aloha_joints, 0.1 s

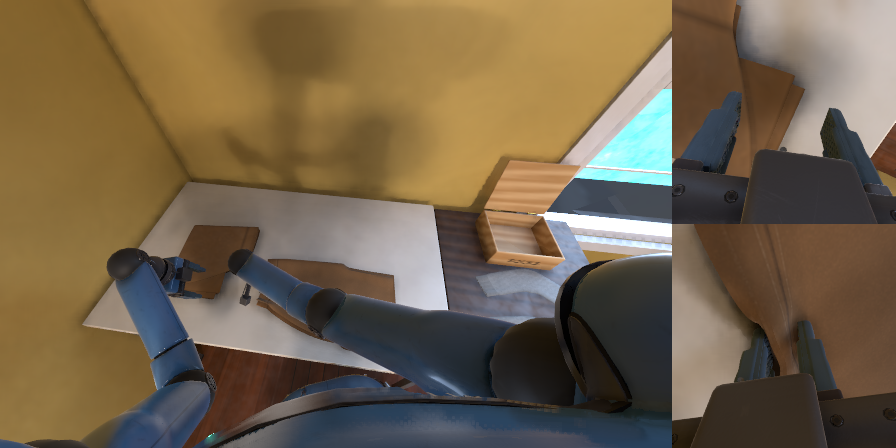R joints -43 40 38 -13 -80 62, 519 131 17, 13 -18 -98, -29 -95 13, 24. L joints 24 14 100 18 -109 -116, 511 335 133, 18 -24 -95, -97 13 -22, 70. Torso joints 708. Base. Head -12 52. Camera 102 -16 847, 60 -13 -79, -21 -98 0
[0.420, 0.242, 1.753, 0.321, -1.908, -2.024, 0.75, -0.754, 0.694, 0.669, -0.220, -1.397, 1.079, 0.26, 0.708, 0.000, 0.000, 0.000, -0.211, 0.909]

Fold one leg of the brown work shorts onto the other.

[0.419, 0.243, 1.753, 0.320, -1.908, -2.024, 0.75, -0.756, 0.703, 0.641, -0.235, -1.400, 1.084, 0.20, 0.707, 0.000, 0.000, 0.000, -0.211, 0.909]
